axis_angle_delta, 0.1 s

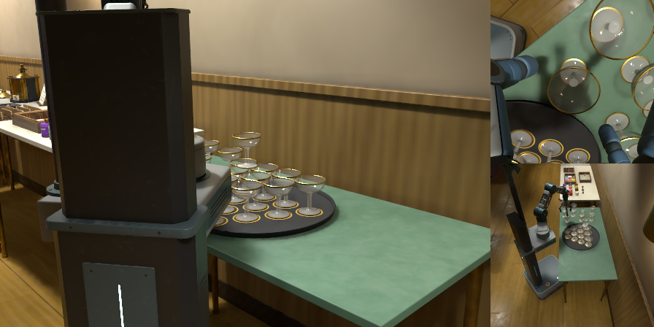R 549 264 871, -1 0 -100, 89 -45 -1, 105, tips 0 -62 158, 126 0 136, 0 62 158, -126 0 136. Base. Camera -918 -350 1227, 95 19 -26, 19 -98 -2

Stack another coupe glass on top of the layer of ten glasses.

position: 0.7 -1.7 -2.1; rotation: -0.05 -0.12 -0.99 0.8; thumb: 0.0 -0.1 0.0; index: 0.0 0.0 0.0; middle: 0.0 0.1 0.0; ring: 0.0 0.0 0.0
base: 0.0 0.0 0.0
